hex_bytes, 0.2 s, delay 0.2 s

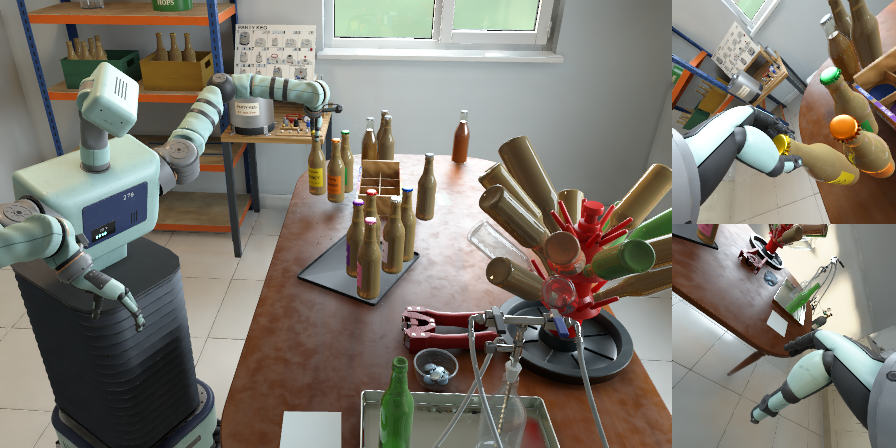R -418 680 839, 0 100 0, 97 0 -26, 81, tips 13 -10 103, 18 89 104, 3 90 105. L -69 667 1790, -1 100 0, 15 0 -99, 18, tips 13 -22 104, 21 -52 105, 5 -53 105. Base. Camera 899, 0 49 87, 100 0 0

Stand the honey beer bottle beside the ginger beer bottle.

8008008008008008000008008008008008008008008008008107E78787FA7EE7E1F47800800800800800800800800800800800800
